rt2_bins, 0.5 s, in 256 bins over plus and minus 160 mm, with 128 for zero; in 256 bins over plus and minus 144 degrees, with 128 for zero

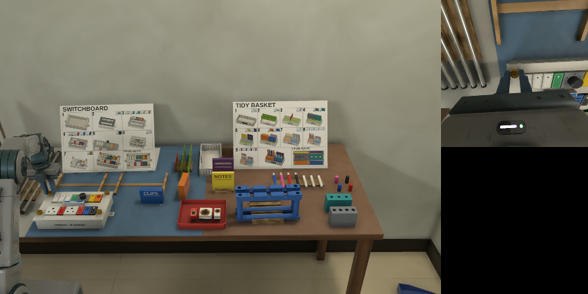R -47 546 72, 0 0 -100, 100 8 0, 19. Base. Camera 727 -670 1064, -6 84 -54, 100 6 -2

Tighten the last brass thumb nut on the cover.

0 128 128 128 128 128 74 255 128 128 128
